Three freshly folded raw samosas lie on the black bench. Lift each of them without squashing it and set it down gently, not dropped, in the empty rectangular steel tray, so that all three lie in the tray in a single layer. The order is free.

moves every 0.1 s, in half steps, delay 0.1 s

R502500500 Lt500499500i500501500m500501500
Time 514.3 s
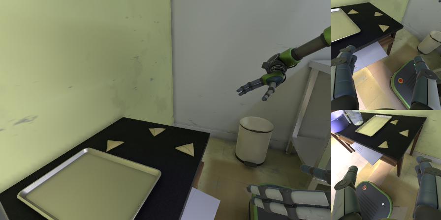C523 R592556413418553478479509597126t500425646i512574647m488574647e662473382 L554566305469550581593497537126t500575645i512426647m488426647e598475293

R498500508504496494500 L490498498492506502500t500491500i500509500m500509500
R493498520510488486500 L470494495482518503500t500488500i500512500m500512500
R489496532517482478500 L450490495472528507500t500489500i500511500m500511500
R487496538519478475500 L436484496466532509500t500489500i500511500m500511500
R487494542521480473500 L428478502464534513500t500489500i500511500m500511500
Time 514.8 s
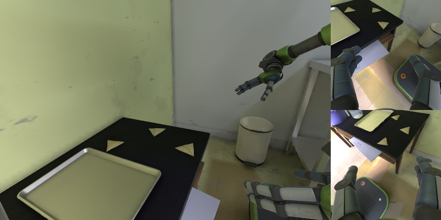C523 R591555417425562476472505596126t500425646i512574647m488574647e662474385 L548566304477559577597503526105t500562646i512440647m488440647e597475294

R485492544523480471500 L422474508464534515500t500489500i500511500m500511500
R487488546525484471500 L417466518463534519500t500489500i500511500m500511500
R485484546527486471500 L413460527463532521500t500489500i500511500m500511500
R487482546529488473500 L413452539465530525500t500489500i500511500m500511500
R487478546531490473500 L413444549467530527500t500489500i500511500m500511500
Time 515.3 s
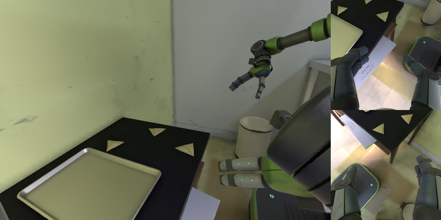C523 R588554425440577479463497593126t500425646i512574647m488574647e661474389 L534561307485574566599517503074t500546646i512455647m488455647e595475296

R489476548531492473500 L412434561469530531500t500489500i500512500m500512500
R489472548533496473500 L414426574471530533500t500488500i500512500m500512500
R491468548533500473500 L420420584475528535500t500488500i500512500m500512500
R493464546535502475500 L425414594477526535500t500490498i500507499m500507499
R497460546535506477500 L435410600481524535500t500496500i500504500m500504500
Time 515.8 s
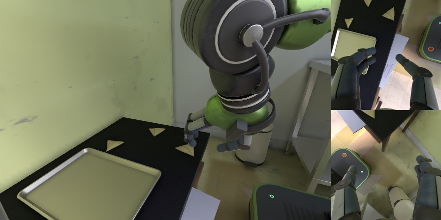C523 R586550434456590495457485589126t500425646i512574647m488574647e661475393 L517548319481583552591534478041t500529646i512472647m488472647e595475300

R501458546535508477500 L445406606485522538500t500491497i500507498m500507498
R505456544535510479500 L455404609489520538500t500483494i500514496m500514496
R507454544535512481500 L465402611491520536500t500501500i500501500m500501500
R511450542535516483500 L477400613495518536500
R515448540537518483500 L485398614497518534500i500493502m500493502
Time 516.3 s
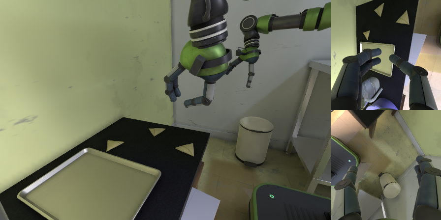C523 R586542444471594519459470586126t500425646i512574647m488574647e662475394 L506530340468582547577551461021t500519643i512480645m488480645e595475303

R521446539534520485500 L497398612501516534500
R525446537534522485500 L503396610503516532500
R531444535534524487500 L513396608505516532500
R533442533534524489500 L521394607507516532500
R539442531532526489500 L529396603507514530500
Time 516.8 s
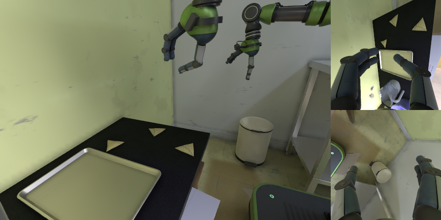C523 R592530453486588545468452582126t500425646i512574647m488574647e665474393 L505508364455573551557568453034t500526645i512475646m488475646e596475306

R543442529532526491500 L535398599509514528500
R545444525530526491500 L537406587511512524500
R543448521528524493500 L536418573511510520500
R536460515520518495500 L529442551508508514500
L517466529
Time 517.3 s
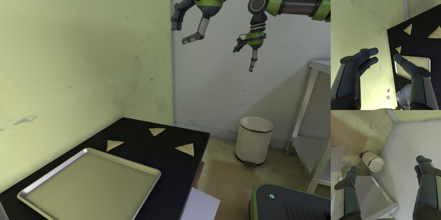C523 R599520458498579562477440576126t500425646i512574647m488574647e668474391 L511491380448563558542578454034t500526645i512475646m488475646e597475308

R510488502506506498500
hold
hold
L502498498502500500500
hold
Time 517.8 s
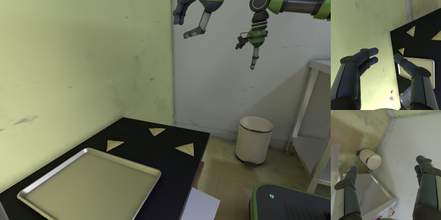C523 R601518459502576565480437575126t500425646i512574647m488574647e670473391 L512488383448561560540579454034t500526645i512475646m488475646e597475308

hold
R502500500
hold
hold
L502498498
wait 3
R502500498 L502500498
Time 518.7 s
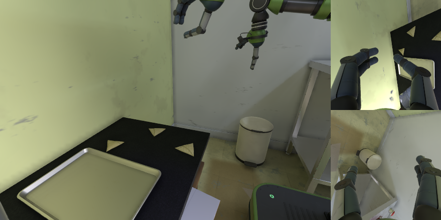C523 R601518459502576565480437575126t500425646i512574647m488574647e670473391 L513488382448560560540580455034t500526645i512475646m488475646e597475308

R502506498e500506500 L502506498e500506500
R502514498e500514500 L502512498e500514500
R502522498e500524500 L502522498e500524500
R502530498e500534500 L502530500e500534500
R500538500e500542500 L502540500e500542500
R500548500e500550500 L502548500e500550500
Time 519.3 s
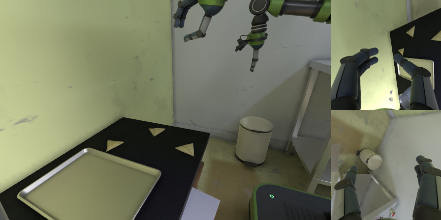C523 R601522459502576565480437575126t500425646i512574647m488574647e670478391 L513492382448560560540580455034t500526645i512475646m488475646e597479308

R500556500e500554500 L500556498e500554500
R502564498e500556500 L500564498e502556498
R502566498e502556498 L502566498e502558498
R502564498e502558498 L502564498e502558498
R502560498e500558500 L502558500e500558500
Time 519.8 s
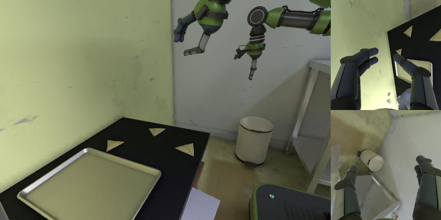C523 R601532459502576565480437575126t500425646i512574647m488574647e670486391 L512502382448560560540580455034t500526645i512475646m488475646e598488308

R502556500e500558500 L502556500e500558500
R502556500e500558500 L502554500e500558500
R500556500e500558500 L502556498e500558500
R500556498e500558500 L502556498e500558500
R500558498e500558500 L500558498e500558500
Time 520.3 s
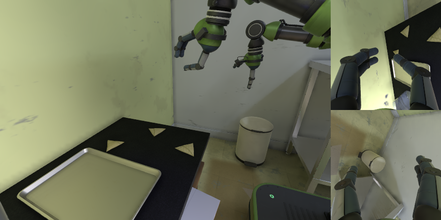C523 R601545459502576565480437575126t500425646i512574647m488574647e670500391 L513515382448560560540580455034t500526645i512475646m488475646e598501308

R502556498e500558500 L500556498e500558500
R502554500e500558500 L500554498e500558500
R502556500e500558500 L502556500e500558500
R502556500e500558500 L502556500e500558500
R502556498e500558500 L502556500e500558500
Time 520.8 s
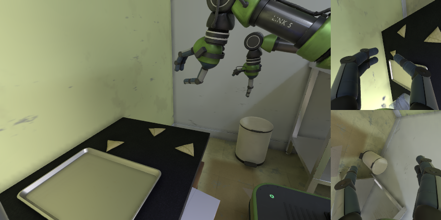C523 R601556459502576565480437575126t500425646i512574647m488574647e670511391 L513526382448560560540580455034t500526645i512475646m488475646e598512308

R502558498e500558500 L502558498e500558500
R500558498e500558500 L502556498e500558500
R500556500e500558500 L502556498e500558500
R500554500e500558500 L502554498e500558500
R502554500e500558500 L500554500e500558500
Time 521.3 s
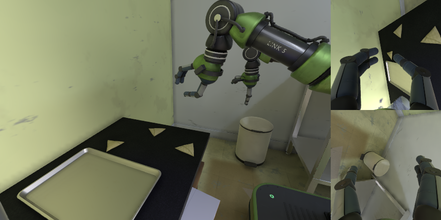C523 R601567459502576565480437575126t500425646i512574647m488574647e670520391 L513537382448560560540580455034t500526645i512475646m488475646e598522308

R502558498e500558500 L500558500e500558500
R502558498e500558500 L500558500e500558500
R500556498e500558500 L502556498e500558500
R500556500e500558500 L502556498e500558500
R500554500e500558500 L502554498e500558500
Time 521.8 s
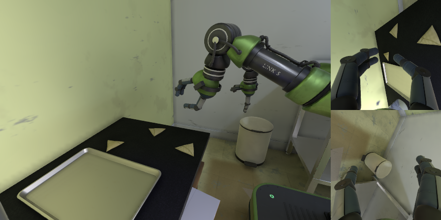C523 R601579459502576565480437575126t500425646i512574647m488574647e670534391 L513549382448560560540580455034t500526645i512475646m488475646e598535308

R502556500e500558500 L502556500e500558500
R502558500e500558500 L502558500e500558500
R502558498e500558500 L502558500e500558500
R502558498e500558500 L500558498e500558500
R500556498e500558500 L500556498e500558500
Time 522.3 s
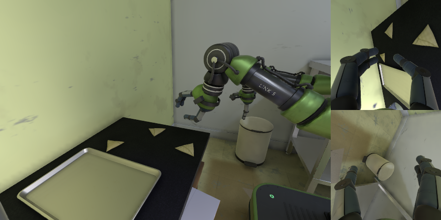C523 R601590459502576565480437575126t500425646i512574647m488574647e670545391 L513560382448560560540580455034t500526645i512475646m488475646e598546308

R500554500e500558500 L500554498e500558500
R500556500e500558500 L502554500e500558500
R502558500e500558500 L502556500e500558500
R502556500e500558500 L502556500e500558500
R502558498e500558500 L500558500e500558500
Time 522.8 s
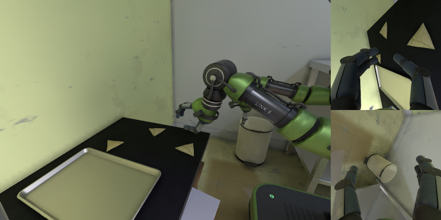C523 R601600459502576565480437575126t500425646i512574647m488574647e670554391 L513570382448560560540580455034t500526645i512475646m488475646e598555308

R500556498e500558500 L500556498e500558500
R500556498e500558500 L500556498e500558500
R500550500e500558500 L502550498e498558502
R502544500e498558500 L502544500e496558504
R502536500e498550500 L502536500e496548504
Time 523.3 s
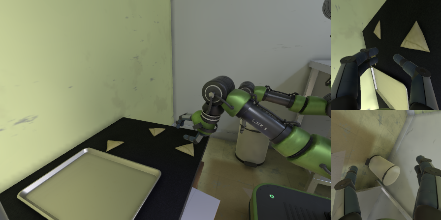C523 R601611459502576565480437575126t500425646i512574647m488574647e670565391 L513581382448560560540580455034t500526645i512475646m488475646e598567308

R500528500e500536500 L500528500e498536502
R500518500e500522500 L500518498e500522500
hold
hold
hold
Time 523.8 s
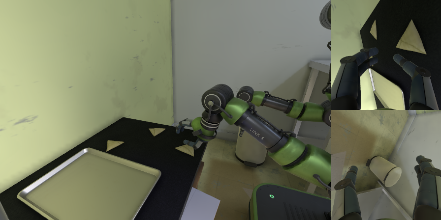C523 R601617459502576565480437575126t500425646i512574647m488574647e670572391 L513587382448560560540580455034t500526645i512475646m488475646e597573308

L508514514
L511526530
L515542544
L517550547500500502500
L513550536
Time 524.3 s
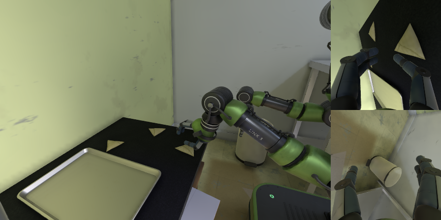C523 R601617459502576565480437575126t500425646i512574647m488574647e670572391 L514590386448560560540580455034t500526645i512475646m488475646e597573308

L511544520
L508530502500492500500
L508516486500482500500
L513506474500468498500
L515502464498458498500t500502501
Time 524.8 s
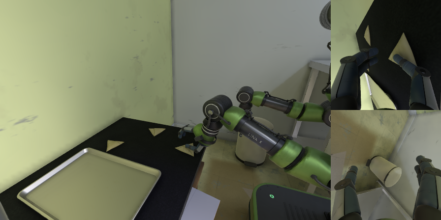C523 R601617459502576565480437575126t500425646i512574647m488574647e670572391 L515598390445560558541580456032t500524645i512475646m488475646e599574308

L519502459498452498500t500503501
L519502457498448498500
L519502455500448498500t500504501
L519502455500446500500t500505501
L519500453500446500500t500506501
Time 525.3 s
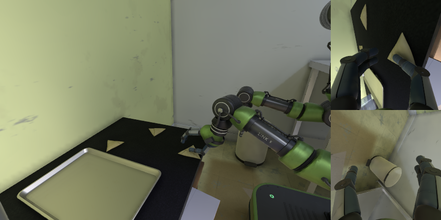C523 R601617459502576565480437575126t500425646i512574647m488574647e670572391 L518598382431561539553579470031t500523645i512475646m488475646e603574305

L521500453500446500500t500506502
L519502455500450500500t500506502
L517502460500456500500t500506502
L513502472500470500500
Lt500506501
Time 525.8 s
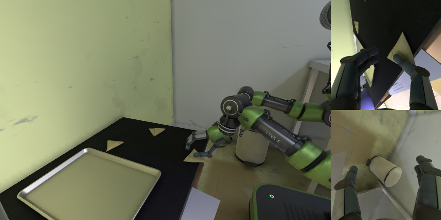C523 R601617459502576565480437575126t500425646i512574647m488574647e669572391 L521598373422561514560579490032t500525646i512475646m488475646e605574302

Lt500506501
Lt500507501
hold
hold
L500490498
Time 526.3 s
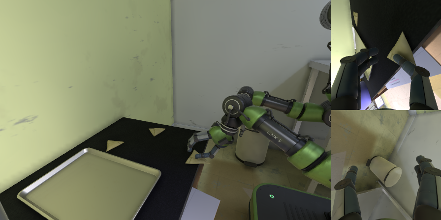C523 R601617459502576565480437575126t500425646i512574647m488574647e669572391 L522598371421561508561579494033t500525646i512475646m488475646e605574302

L502480496t500507501
L508474494498502500500
L520476491500506500500
L538482485500512502500t500498499
L555490478500518504500t500495499
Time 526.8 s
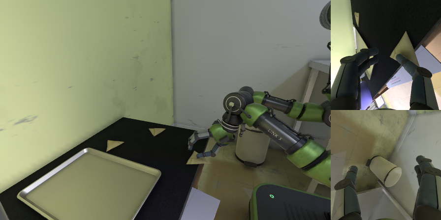C523 R601617459502576565480437575126t500425646i512574647m488574647e669572391 L524594371421561509561579493040t500532647i512475646m488475646e606574301

L567498472500524504500t500495499
L571504470502528504500
L563520472502530504500
L551538477502530504500t500499500
L530558485502530504500
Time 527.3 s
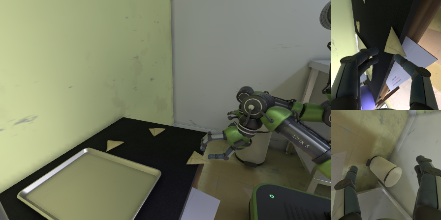C523 R601617459502576565480437575126t500425646i512574647m488574647e669572391 L536595366423559522557581484035t500527646i512475646m488475646e616573286

L510566494502528504500
L482556507500522504500
L459538517
L451518523
L453508521t500496500i500503500m500503500
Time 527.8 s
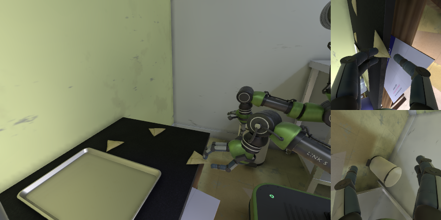C523 R601617459502576565480437575126t500425646i512574647m488574647e669572391 L535605367425557534552582476034t500526646i512475646m488475646e619572285

L468502515t500495500i500504500m500504500
L484502508t500495500
Lt500495500i500504500m500504500
L500498500t500495500i500504500m500504500
L500496500t500495500i500504500m500504500
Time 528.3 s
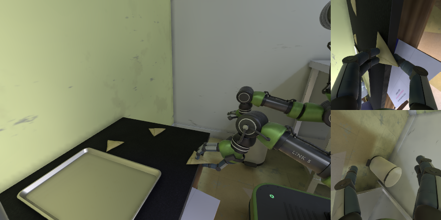C523 R601617459502576565480437575126t500425646i512574647m488574647e669572391 L530606369426557534552582475025t500521646i512479646m488479646e617573289

L500494500t500495500i500504500m500504500
Lt500495500i500505500m500504500
Lt500495500i500505500m500504500
Lt500494500i500505500m500504501
Lt500494499i500506499m500504500
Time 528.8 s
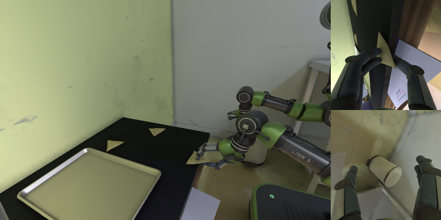C523 R601617459502576565480437575126t500425646i512574647m488574647e669572391 L530606369426557534552582475013t500514646i512483647m488485646e616573289

Lt500494499i500507499m500505500
Lt500493499i500507499m500507499
Lt500499499i500508499
Li500503499m500508499
Lt500497499i500505498m500504498
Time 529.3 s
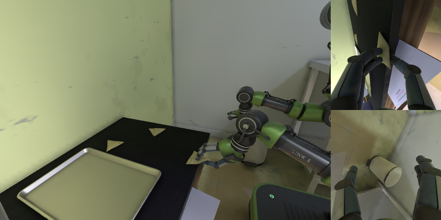C523 R601617459502576565480437575126t500425646i512574647m488574647e669572391 L530605369425557534551582475008t500511646i512485648m488487648e616573289

L500496500t500495499
L502490500
L502480500
L500470500
L490458498
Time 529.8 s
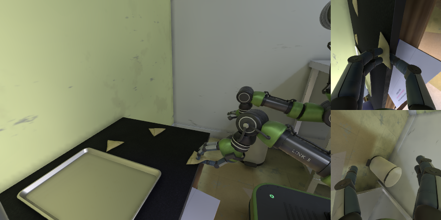C523 R601617459502576565480437575126t500425646i512574647m488574647e669572391 L530604369426557534552582475007t500510646i512485648m488487647e616573289

L476446497
L458432497
L440424496500498500500
L414428496500496500500
L390442495500494500500
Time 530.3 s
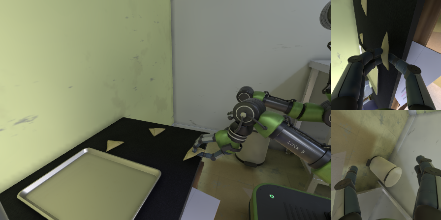C523 R601617459502576565480437575126t500425646i512574647m488574647e669572391 L523593369426557534552582475007t500510646i512485648m488487647e611574296

L372462494500492498500
L362480492500492498500
L356490492500492500500
L356496490500492500500
L356496492500490500500
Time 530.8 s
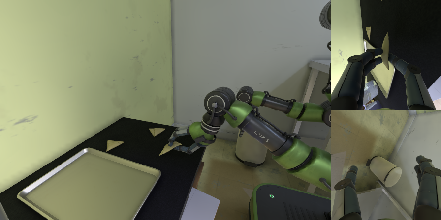C523 R601617459502576565480437575126t500425646i512574647m488574647e669572391 L500587368425558531554581478007t500510646i512485648m488487647e597574308

L356496492500490500500
L356496492498490500500
L356496492498492500500
L356496492500492500500
L356496492500492498500
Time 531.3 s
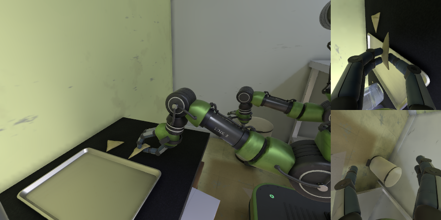C523 R601617459502576565480437575126t500425646i512574647m488574647e670572391 L469587366423559526555581481006t500510646i512485648m488487647e572566318

L356496492500492498500
L356496492500492498500
L358498492500492500500
L360500492500492500500
L372508494500492500500
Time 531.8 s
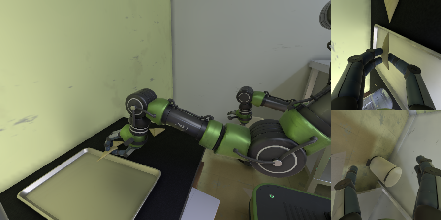C523 R601617459502576565480437575126t500425646i512574647m488574647e670572391 L440587364423560522557580484006t500510646i512486648m488487647e550552323

L386514495500492500500
L412522495
L434524496500496500500
L462518497
L482510499
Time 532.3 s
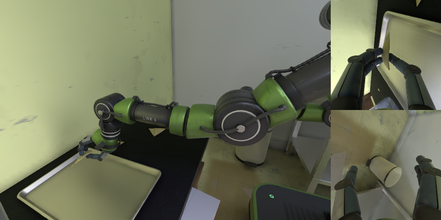C523 R601617459502576565480437575126t500425646i512574647m488574647e670572391 L420590363422560519558580486006t500510646i512486648m488487647e534535326

hold
hold
hold
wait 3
L502496500
hold
